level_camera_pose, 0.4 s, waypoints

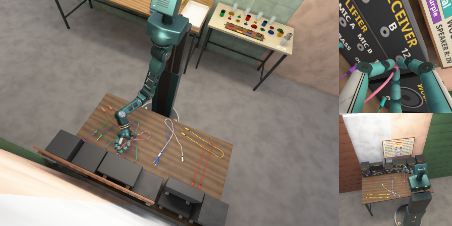R -208 1184 326, -24 28 -93, -88 -48 8, 6, tips 0 -10 151, 10 6 151, -11 6 151. Base. Camera 1374, 10 88 47, 99 -11 0
R448796332476528407412452508006t500500500i500500500m500500500 B500500500

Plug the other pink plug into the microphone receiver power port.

R447796330476528407412452508000t499512493i477494486m525490483
